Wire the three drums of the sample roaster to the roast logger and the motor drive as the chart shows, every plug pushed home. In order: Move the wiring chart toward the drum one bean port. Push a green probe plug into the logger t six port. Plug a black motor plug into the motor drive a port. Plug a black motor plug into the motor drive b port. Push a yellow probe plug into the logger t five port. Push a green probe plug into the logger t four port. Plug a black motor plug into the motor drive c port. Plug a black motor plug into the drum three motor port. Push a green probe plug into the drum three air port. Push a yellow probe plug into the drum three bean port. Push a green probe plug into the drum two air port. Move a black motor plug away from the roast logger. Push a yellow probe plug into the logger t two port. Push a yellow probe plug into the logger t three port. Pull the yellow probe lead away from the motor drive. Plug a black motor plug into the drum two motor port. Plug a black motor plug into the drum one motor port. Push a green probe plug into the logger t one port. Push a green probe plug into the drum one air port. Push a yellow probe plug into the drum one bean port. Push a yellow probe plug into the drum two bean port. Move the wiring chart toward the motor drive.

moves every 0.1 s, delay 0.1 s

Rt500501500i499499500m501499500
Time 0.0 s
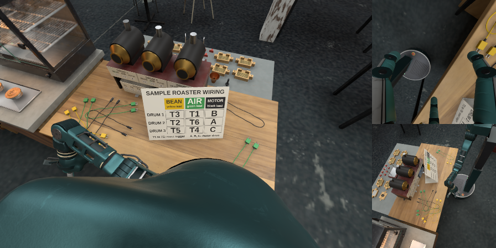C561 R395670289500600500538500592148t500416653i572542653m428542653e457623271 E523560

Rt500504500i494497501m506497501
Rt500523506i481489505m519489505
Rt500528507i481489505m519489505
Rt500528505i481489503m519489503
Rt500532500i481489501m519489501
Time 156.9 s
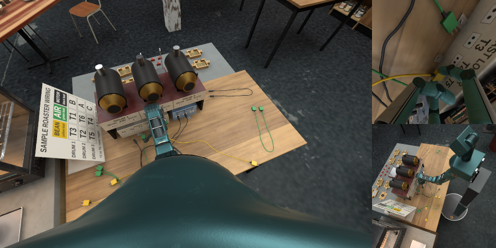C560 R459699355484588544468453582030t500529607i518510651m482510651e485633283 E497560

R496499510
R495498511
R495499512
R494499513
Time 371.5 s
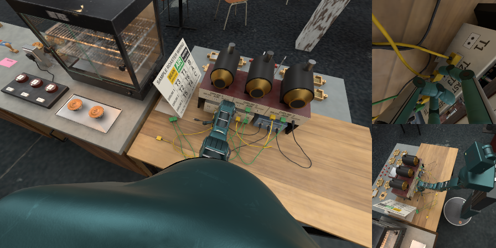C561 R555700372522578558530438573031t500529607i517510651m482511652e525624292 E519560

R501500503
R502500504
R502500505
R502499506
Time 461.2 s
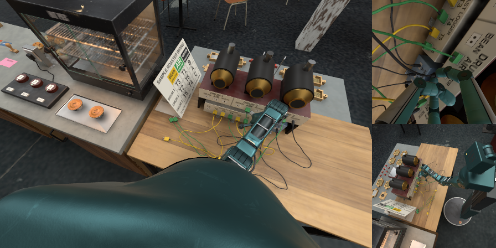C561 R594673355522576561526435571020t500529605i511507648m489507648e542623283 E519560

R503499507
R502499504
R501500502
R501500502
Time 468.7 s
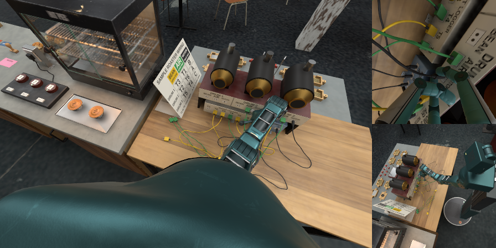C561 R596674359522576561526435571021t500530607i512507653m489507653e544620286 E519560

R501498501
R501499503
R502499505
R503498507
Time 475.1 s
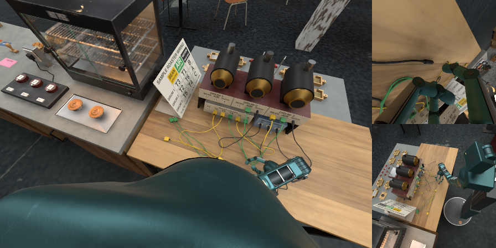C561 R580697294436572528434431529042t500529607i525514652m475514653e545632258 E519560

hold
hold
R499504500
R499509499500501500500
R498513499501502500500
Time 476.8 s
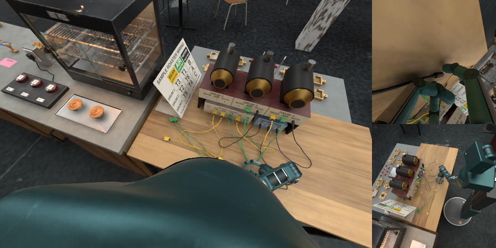C561 R579709293437572530435430531042t500529607i525514652m475515653e547631258 E519560

hold
hold
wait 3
Ri492496502m508496502
Ri484491493m516491493
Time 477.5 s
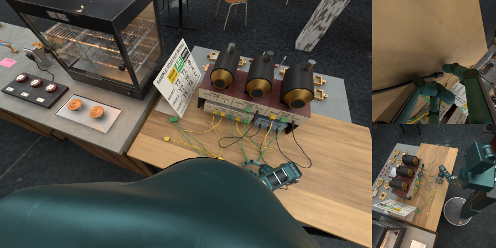C561 R579709293437572530435430531037t500529607i522513654m478513654e547631258 E519560

Ri483490492m517490492
Ri484491491m516491491
Ri485491490m515491490
Ri485491490m515491490
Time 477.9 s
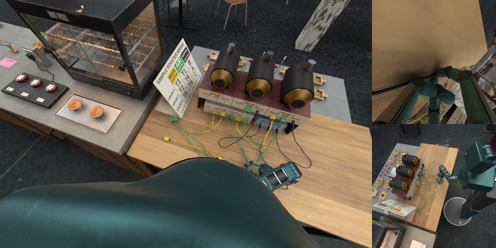C561 R579709293437572530435430531021t500529607i512507648m489507648e547631258 E519560

hold
Rt500500499
Rt500500497
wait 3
R499495500500498500500
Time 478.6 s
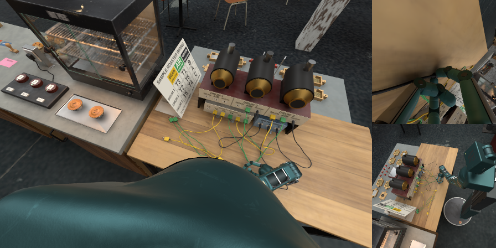C561 R579709293437572530435430531021t500529604i512507648m489507648e547631258 E519560

R498490500500496500500
R496485502
R491482504
R482482507500501500500
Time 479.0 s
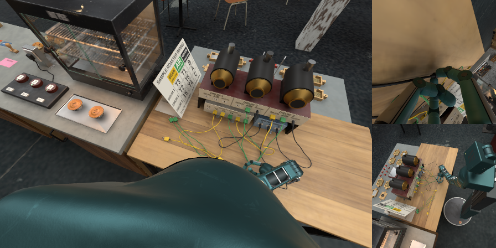C561 R578704294436572528434431528021t500529604i512507648m489507648e543633258 E519560

R473483511500502500500
R466486516500502501500
R462490518500503501500
R460493520500504501500
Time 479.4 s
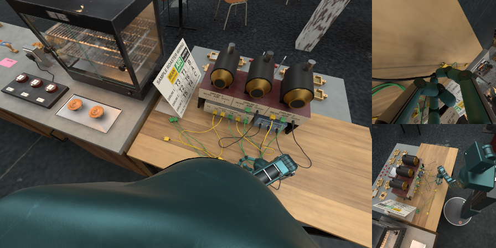C561 R565697300438572530434431531021t500529604i511507648m489507648e532639256 E519560

R460494520500504501500
R461494520501505501500
R461493521501506501500
R462493522500506501500
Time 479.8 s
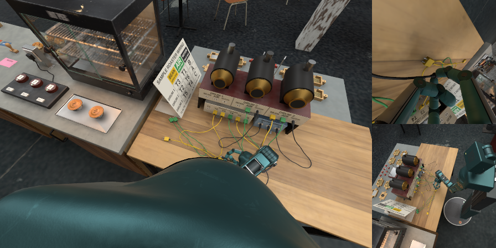C561 R550695308440572534437431535021t500529604i511507648m489507648e520642253 E519560

R463493523500507500500
R464492524501508500500
R464491525501509501500
R466490526500511501500
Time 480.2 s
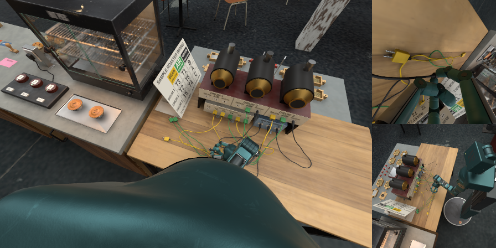C561 R533691319445572541441431543021t500529604i511507648m489507648e513643251 E519560

R468488527500513501500
R474485530501516501500
R482482532501520501500
R493480534500524500500
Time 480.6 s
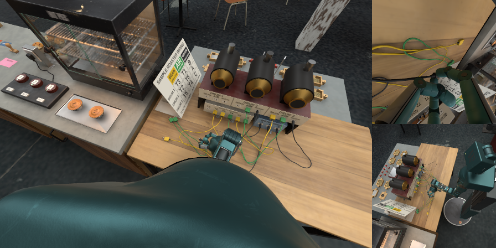C561 R522686330453572551451431553021t500529604i511507648m489507648e511643253 E519560

R502479534500526500500
R510481531500527501500
R516483528501527501500
R521485525501527501500
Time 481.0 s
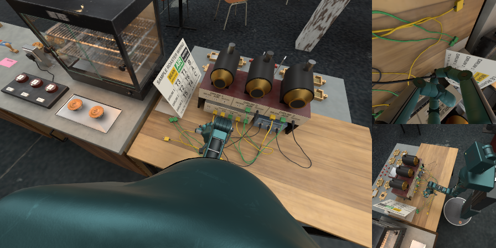C561 R524678344475572565474431567021t500529604i511507648m489507648e512642260 E519560

R525487523500527500500
R529490523500527500500
R530493524500526500500
R530495523500524500500
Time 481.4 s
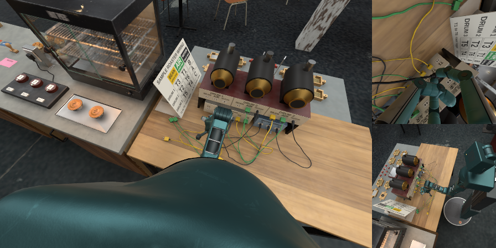C561 R536673354502572569502431572021t500529604i511507648m489507648e515639269 E519560

R528497522500520500500
R523500520500516500500
R517501519500511500500
R510501515500507500500
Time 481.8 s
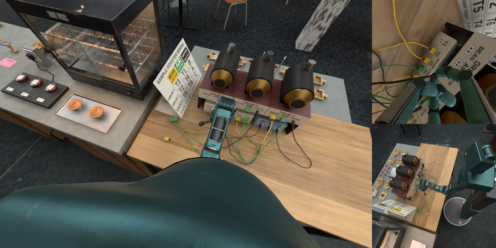C561 R548673364521572566522431569021t500529604i511507648m489507648e518635278 E519560

R506500512
R504500507500501500500
R503500505
hold
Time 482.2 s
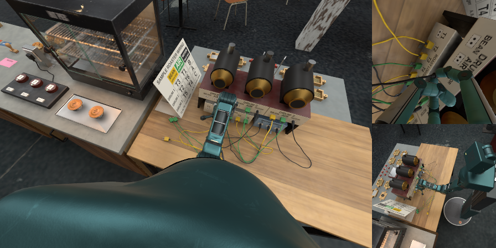C561 R550673368523572565525431568021t500529604i511507648m489507648e519633281 E519560

hold
hold
hold
hold
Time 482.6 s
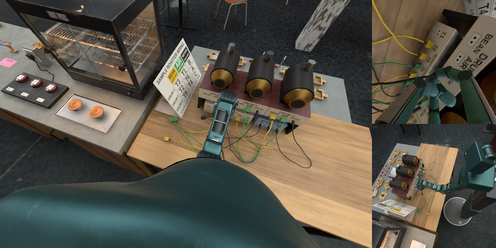C561 R550673368523572565525431568021t500529604i511507648m489507648e519633282 E519560

hold
hold
hold
R500500501
R501500505498501500500
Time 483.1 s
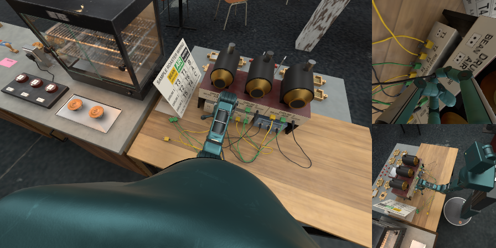C561 R550673368523572565525431568021t500529604i511507648m489507648e519633282 E519560

R503499510496500501500
R504499511496500501500
R504499510498500501500
R503500507
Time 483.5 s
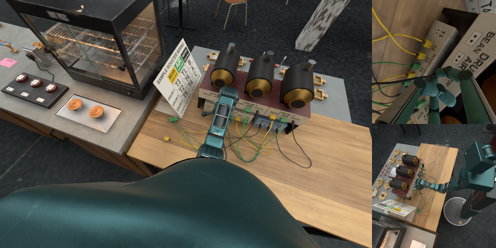C561 R552673372523575562526434571021t500529604i511507648m489507648e521629287 E519560

R502500505
R501499503
R500499502
R500500502
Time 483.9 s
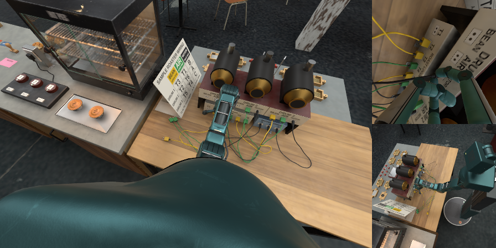C561 R552673374523575562526434571021t500529604i511507648m489507648e522628289 E519560

R501500503
hold
R501500502
hold
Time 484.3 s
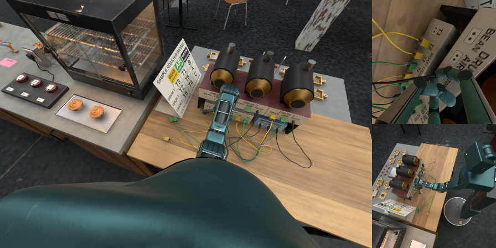C561 R552673374522575562526434571021t500529604i511507648m489507648e522627290 E519560

hold
hold
hold
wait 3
R501500502
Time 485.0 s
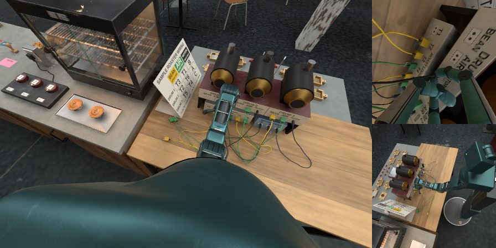C561 R552673374522575562526434571021t500529604i511507648m489507648e522627290 E519560

R501500503
R501500504
hold
R502500504
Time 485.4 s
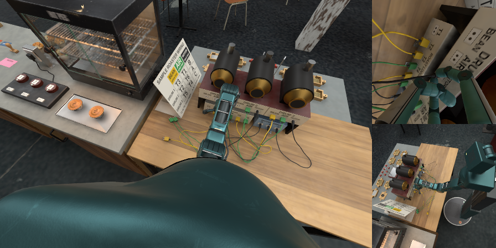C560 R553673375522575562526434571021t500529604i511507648m489507648e522627291 E519560

R502500505
hold
R501499505
hold
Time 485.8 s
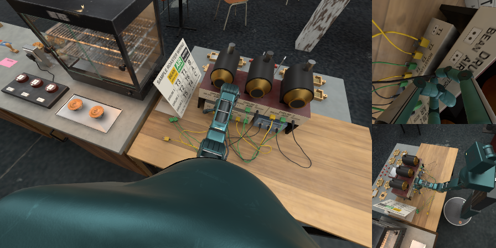C560 R553673375522576561526435571021t500529604i511507648m489507648e523626291 E519560

hold
hold
hold
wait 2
R502499504
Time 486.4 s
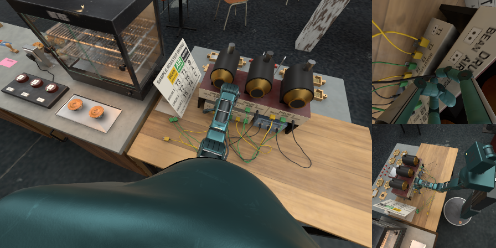C560 R553673375522576561526435571021t500529604i511507648m489507648e523626291 E519560

hold
R502499505
hold
hold
hold
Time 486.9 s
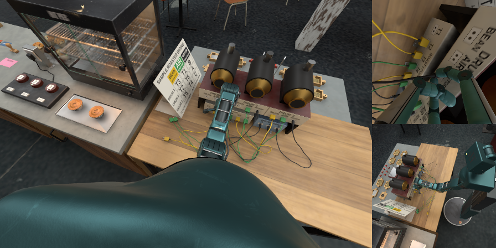C560 R553673376522576561526435571021t500529604i511507648m489507648e523626291 E519560

hold
hold
hold
Ri508504499m492504499
hold
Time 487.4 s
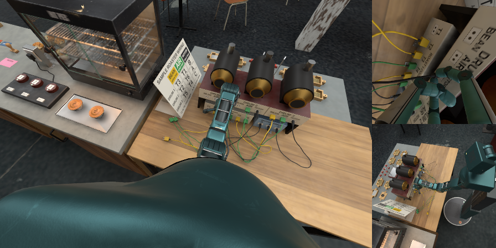C560 R553673376522576562526434571021t500529604i512507647m488507647e523626291 E519560

Rt500500501i508504499m492504499
Ri506504503m494504503
R499500499t500500502i500500504m500500504
Rt500500502i497498503m503498503
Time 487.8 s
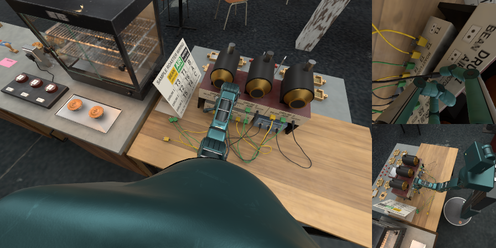C561 R553673376523575562526434571033t500529605i520511650m480511650e523626291 E519560

Ri497498503m503498503
hold
Ri500500502
Rm500500501
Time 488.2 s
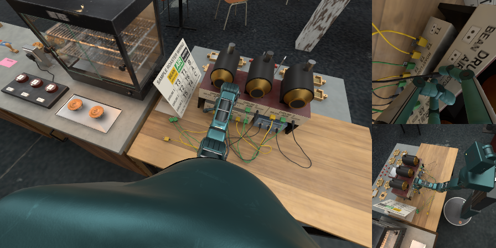C561 R553673376523575562526434571030t500529606i517510652m483510652e523626291 E519560

hold
hold
R499503497
R498506495
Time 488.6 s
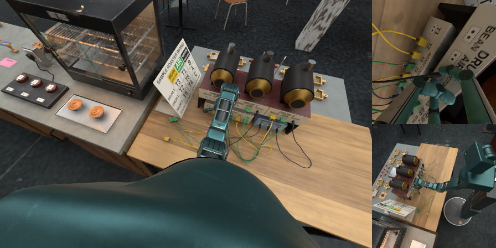C561 R553673376523575562526434571030t500529606i518510652m482510653e523626291 E519560

R499505496
hold
hold
hold
hold
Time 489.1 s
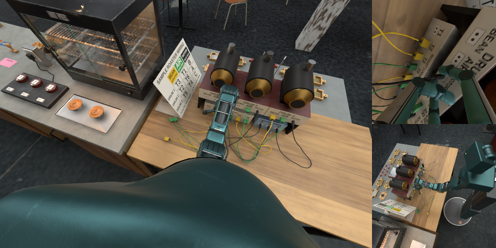C561 R553674375523575562526434571030t500529606i518510652m482510653e522627290 E519560

Ri493496500m507496500
hold
hold
Rm507496498
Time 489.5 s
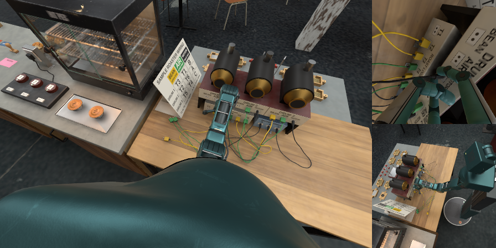C561 R553674375523575562526434571023t500529606i513507653m486508654e522627290 E519560

Ri495497498m509495497
Ri493496497m512493496
Ri490494496m513493494
Ri488493495m514492492
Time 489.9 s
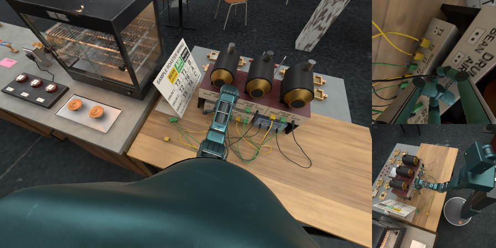C561 R553674375523575562526434571022t500529606i513507654m488507654e522627290 E519560

Ri486492493
Ri485491491m512493492
hold
hold
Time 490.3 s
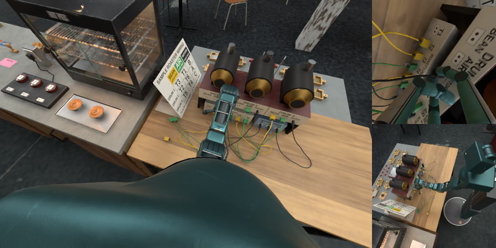C561 R553674375523575562526434571021t500529606i512507653m488507654e522627290 E519560

Ri492495496m508495496
Rt500500499i486492492m515491492
hold
hold
Rm514492492
Rt500500501
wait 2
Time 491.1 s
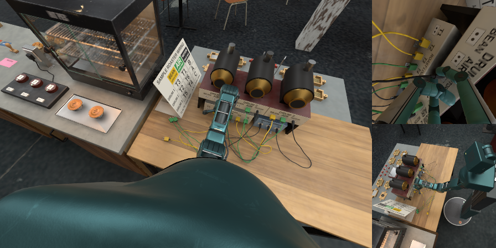C561 R553674375523575562526434571021t500529606i512507653m488507654e522627290 E519560

hold
hold
R499499500
R499498500
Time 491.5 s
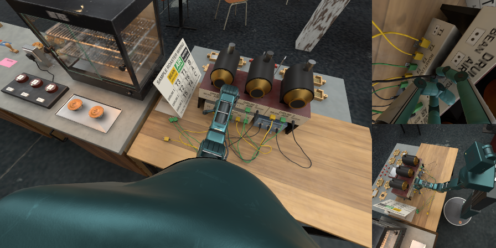C561 R552674375523575562526434571021t500529606i512507653m488507654e522627290 E519560

R500498501
R500498502
R501498503
R501499505
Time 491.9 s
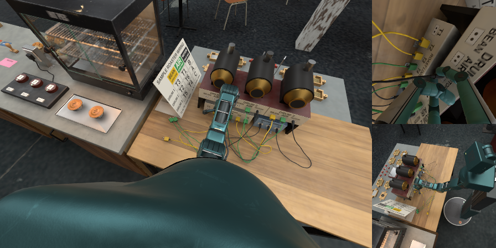C561 R553674375522576561526435571021t500529606i512507653m488507653e522627291 E519560

R502499507
R503498509
R503498510
R503498510
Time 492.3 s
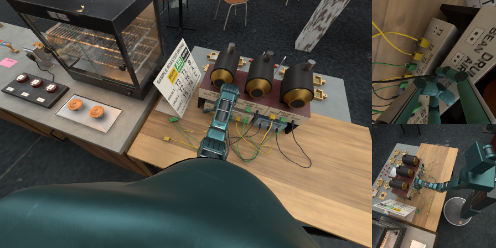C560 R553674376522576561526435572021t500529607i512507653m488507653e523625293 E519560

R504497511t500500498
R504497512
R504498513
R504498513
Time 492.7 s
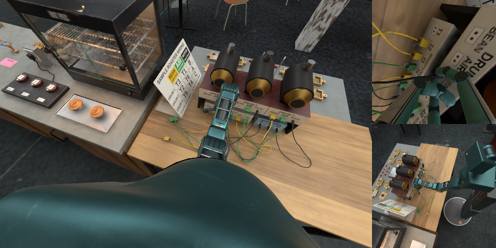C560 R554674378522576561526435571020t500529605i511506652m489507653e524625294 E519560

R504498510t500500501
Rt500500502i489494494
R500495500
R498495495
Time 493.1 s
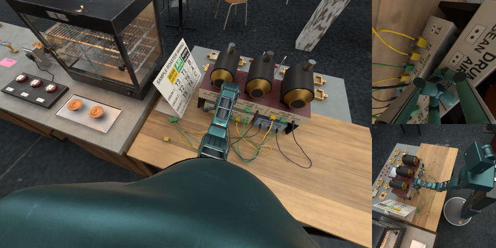C561 R553675377522576561526435571016t500529606i508505652m491505652e523624293 E519560

R498495495
hold
hold
R499497498
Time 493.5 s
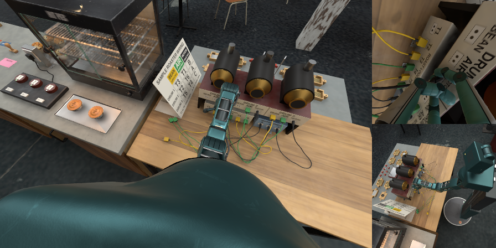C561 R553675377522576561526435571016t500530606i508505652m491505652e523625291 E519560

R500499500
R500500500
R500500500
R500500500i490494493m511494493
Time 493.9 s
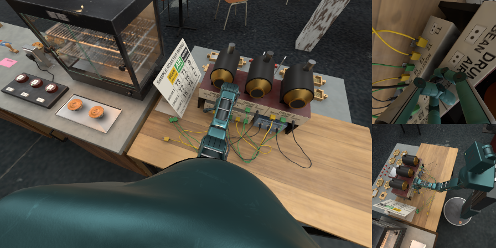C561 R554675378522575562526434571015t500530606i507504651m492505652e523625293 E519560

Ri489494493m511494493
Rm511494493
Rt500500498m511494493
Ri489494493m512494493
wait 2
R500497499
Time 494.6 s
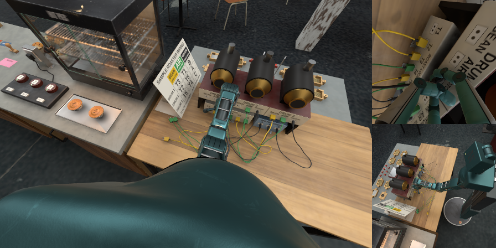C561 R554675378522575562526434571013t500529604i506504650m493504651e523625292 E519560

hold
hold
Rt500500502i506503499m495503499
Ri508504500m492504500
Ri508505500m492505500
